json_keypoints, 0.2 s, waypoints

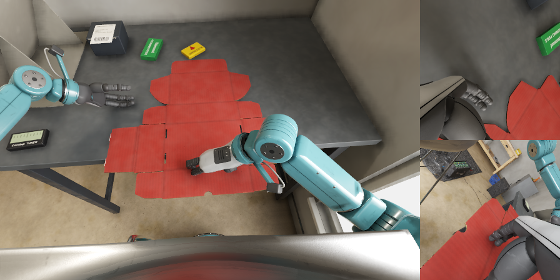R 330 -21 865, 21 2 -98, -3 100 2, 94, tips 15 -8 124, 21 101 126, 4 102 125. L 565 229 912, 17 -97 -19, -34 -24 91, 73, tips 15 -3 124, 21 -91 125, 4 -91 125. Base. Camera 128 -3 1367, 50 -2 -86, -4 -100 0
{"right": {"points": [304.9, -24.2, 982.3, 331.5, -78.3, 863.9, 327.9, 35.8, 866.1], "thumb": [14.8, -7.7, 124.4], "index": [21.2, 101.3, 125.7], "middle": [4.3, 101.7, 125.2]}, "left": {"points": [544.5, 344.7, 934.8, 548.9, 217.5, 954.4, 580.1, 239.6, 869.6], "thumb": [15.2, -2.7, 124.3], "index": [21.2, -90.5, 125.3], "middle": [4.2, -91.0, 125.3]}, "base": [0.0, 0.0, 0.000]}

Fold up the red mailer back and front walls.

{"right": {"points": [304.6, -24.2, 968.0, 331.2, -78.2, 849.6, 327.7, 35.8, 851.7], "thumb": [14.9, -7.1, 124.8], "index": [21.3, 99.9, 125.8], "middle": [4.3, 101.9, 125.2]}, "left": {"points": [548.1, 284.5, 932.8, 552.3, 157.3, 952.4, 584.3, 179.5, 867.7], "thumb": [15.2, -2.6, 124.3], "index": [21.1, -91.1, 125.3], "middle": [4.0, -91.7, 125.3]}, "base": [-0.4, 0.1, 0.000]}
